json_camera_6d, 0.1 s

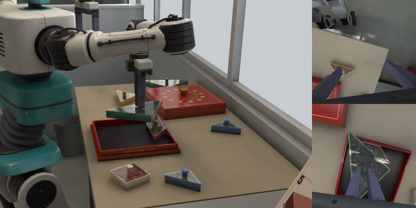R -56 -2 1374, -1 94 34, 34 33 -88, 17. L -298 -279 1722, -2 94 35, -62 -28 73, 128. Base. Camera 593, 2 -94 -35
{"right": {"position": [-0.056, -0.002, 1.374], "rotation": [0.939, -0.112, 0.326, 0.345, 0.326, -0.880], "gripper": 0.017}, "left": {"position": [-0.298, -0.279, 1.722], "rotation": [-0.784, 0.203, -0.586, -0.620, -0.281, 0.732], "gripper": 0.128}, "base": [0.000, 0.000, 0.000]}

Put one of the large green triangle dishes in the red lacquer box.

{"right": {"position": [-0.092, -0.001, 1.400], "rotation": [0.991, -0.034, 0.130, 0.133, 0.348, -0.928], "gripper": 0.000}, "left": {"position": [-0.298, -0.279, 1.722], "rotation": [-0.784, 0.203, -0.586, -0.620, -0.280, 0.733], "gripper": 0.128}, "base": [0.000, 0.000, 0.000]}
